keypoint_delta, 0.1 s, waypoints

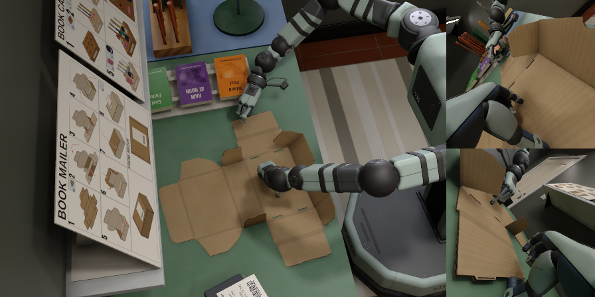R -35 1638 1197, -28 86 -43, -33 -51 -80, 31, tips 10 9 91, 13 68 91, 5 37 63, -9 33 55. L 34 1638 964, -2 100 1, 38 2 -93, 52, tips 13 10 103, 13 -72 107, 5 -36 63, -8 -34 56. Base. Camera 1653, -6 83 55, 100 7 0

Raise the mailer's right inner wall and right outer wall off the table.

R502507497498495488501496497t507504499i500500501m500500500r500500501 L500519504510497485506505493t500500500i501493499m500500500r500500500 B500500500
